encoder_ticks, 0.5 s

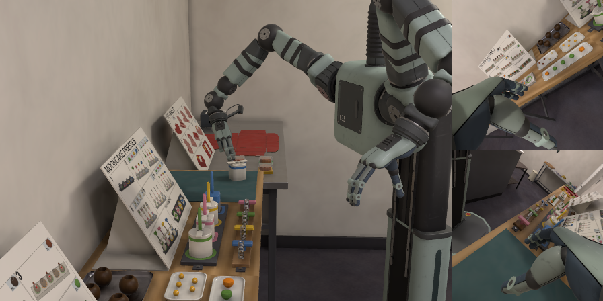R joints 143 52 -21 91 -6 -63 -113, 350 -426 114, -23 6 -97, 23 97 0, 71, tips 13 -3 105, 20 80 106, 6 81 106, -8 34 55. L joints 156 11 -82 126 -62 -16 -48, 308 470 273, 0 0 -100, -100 0 0, 81, tips 13 10 103, 18 -89 104, 3 -89 105, -11 -90 102. Torso joints 807. Base. Camera 805 1329 625, -23 -94 -26, -97 25 -2
3675,2639,1804,3080,1981,1332,759,71,13,-3,105,20,80,106,6,81,106,-8,34,55,3828,2170,1112,3477,1341,1869,1500,81,13,10,103,18,-89,104,3,-89,105,-11,-90,102,807,0,0,2048

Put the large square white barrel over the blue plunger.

3498,2628,1760,2889,1882,1174,560,71,13,-3,105,20,81,106,6,81,106,-8,34,55,3828,2170,1112,3477,1341,1869,1500,81,13,10,103,18,-89,104,3,-89,105,-11,-90,102,807,0,0,2048
